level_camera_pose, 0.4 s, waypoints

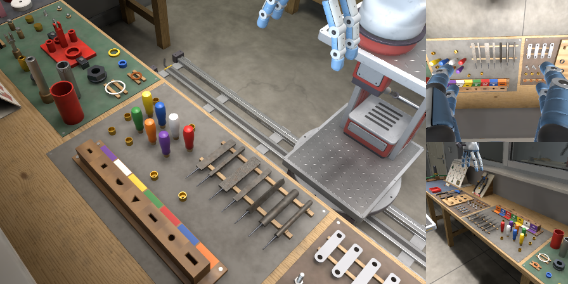R 150 362 511, 0 100 0, 69 0 -72, 126, tips 18 -74 147, 18 74 147, -18 74 147, -18 -74 147. Camera 786, 0 78 63, 100 0 0
R537590378500600500569500428126t500500500i500500500m500500500r500500500

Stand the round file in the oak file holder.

R538590377500600500569500428120t500507500i500493500m500493500r500507500
